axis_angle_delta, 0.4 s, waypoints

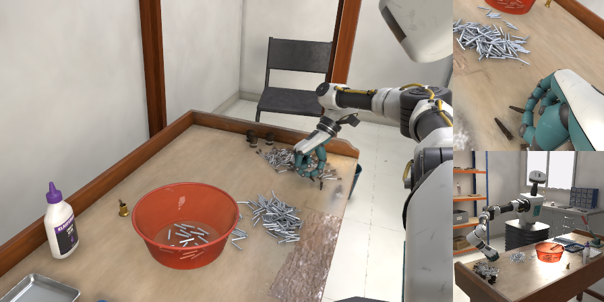R 316 -628 17, -17 26 -95, 83 56 0, 0, tips 18 38 106, 20 52 108, 7 44 67, -10 41 60, -22 40 54. Camera 179 319 600, 34 -81 -48, -92 -40 3

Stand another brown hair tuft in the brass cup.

position: 0.0 0.0 0.3; rotation: 0.93 -0.27 -0.25 0.2; thumb: 0.0 0.2 -0.1; index: 0.0 -0.2 -0.2; middle: 0.0 0.0 0.1; ring: 0.0 0.0 0.1; little: 0.1 0.0 0.1
